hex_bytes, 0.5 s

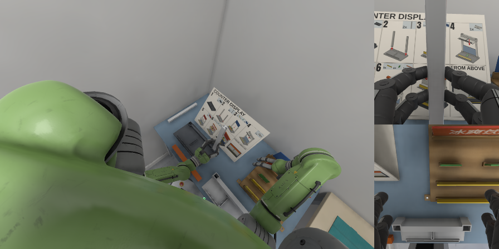R 401 645 88, 0 100 1, 63 1 -78, 126, tips 18 -74 147, 18 74 147, -18 74 147, -18 -74 147. L 175 714 265, 79 0 61, 61 0 -79, 13, tips 19 14 145, 18 -16 146, -18 -15 146, -18 15 145. Base. Camera 843, 0 87 49, 100 0 0

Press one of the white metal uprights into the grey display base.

8008008008008008000008008008008008008008008008008008008007857F281482C81E874FF3800800800800800800800800800800800800800800800
